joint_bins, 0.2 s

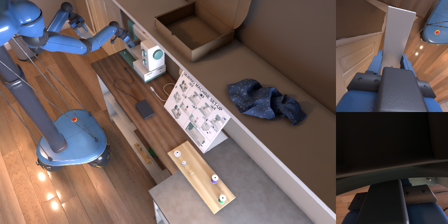R joints -28 38 47 -16 -60 33, 691 52 882, 50 0 -87, 0 -100 0, 32. L joints 12 -5 128 3 -109 -92, 424 276 962, 25 0 -97, -96 -14 -25, 51. Torso joints 737. Base. Camera -1 -1394 2168, 34 48 -81, 82 -58 0

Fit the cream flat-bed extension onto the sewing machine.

127 119 155 130 111 124 86 114 133 121 124 127 137 113 128 128 128 128
